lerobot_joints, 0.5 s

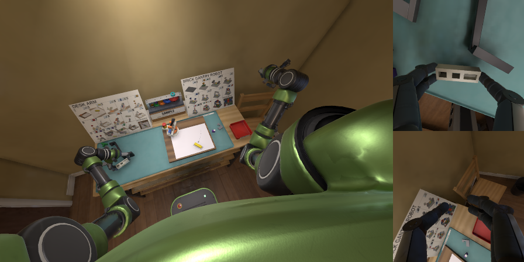R joints 45 20 123 38 -82 114, 537 -581 410, 50 -48 -72, -85 -44 -29, 34, tips 0 -26 145, 12 25 146, -12 25 147. L joints 27 9 87 39 -100 93, 484 351 50, -8 0 -100, 38 -93 -3, 74, tips 0 45 145, 12 -46 147, -12 -46 147. Torso joints 761. Base. Camera 97 -22 890, 47 -16 -87, -33 -94 0
{"right_j1.pos": 45.3, "right_j2.pos": 19.8, "right_j3.pos": 122.7, "right_j4.pos": 37.5, "right_j5.pos": -81.6, "right_j6.pos": 114.3, "right_grip.pos": 27, "right_thumb_x.pos": 0.0, "right_thumb_y.pos": -26.3, "right_thumb_z.pos": 145.3, "right_index_x.pos": 11.5, "right_index_y.pos": 24.9, "right_index_z.pos": 146.3, "right_middle_x.pos": -11.5, "right_middle_y.pos": 25.3, "right_middle_z.pos": 146.7, "left_j1.pos": 26.5, "left_j2.pos": 8.6, "left_j3.pos": 87.4, "left_j4.pos": 38.6, "left_j5.pos": -100.4, "left_j6.pos": 92.9, "left_grip.pos": 58, "left_thumb_x.pos": 0.0, "left_thumb_y.pos": 44.6, "left_thumb_z.pos": 145.4, "left_index_x.pos": 11.5, "left_index_y.pos": -46.1, "left_index_z.pos": 146.7, "left_middle_x.pos": -11.5, "left_middle_y.pos": -46.0, "left_middle_z.pos": 146.8, "t1.pos": 761.0, "forward.pos": 0.0, "left.pos": 0.0, "turn_left.pos": 0.0}

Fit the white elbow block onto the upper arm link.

{"right_j1.pos": 45.3, "right_j2.pos": 19.8, "right_j3.pos": 122.7, "right_j4.pos": 37.5, "right_j5.pos": -81.6, "right_j6.pos": 114.3, "right_grip.pos": 27, "right_thumb_x.pos": 0.0, "right_thumb_y.pos": -26.8, "right_thumb_z.pos": 145.3, "right_index_x.pos": 11.5, "right_index_y.pos": 25.0, "right_index_z.pos": 146.3, "right_middle_x.pos": -11.5, "right_middle_y.pos": 25.1, "right_middle_z.pos": 146.7, "left_j1.pos": 8.9, "left_j2.pos": 1.7, "left_j3.pos": 103.8, "left_j4.pos": 24.7, "left_j5.pos": -105.0, "left_j6.pos": 67.1, "left_grip.pos": 46, "left_thumb_x.pos": 0.0, "left_thumb_y.pos": 28.3, "left_thumb_z.pos": 143.6, "left_index_x.pos": 11.5, "left_index_y.pos": -31.2, "left_index_z.pos": 145.7, "left_middle_x.pos": -11.5, "left_middle_y.pos": -30.8, "left_middle_z.pos": 145.9, "t1.pos": 761.0, "forward.pos": 0.0, "left.pos": 0.0, "turn_left.pos": 0.0}
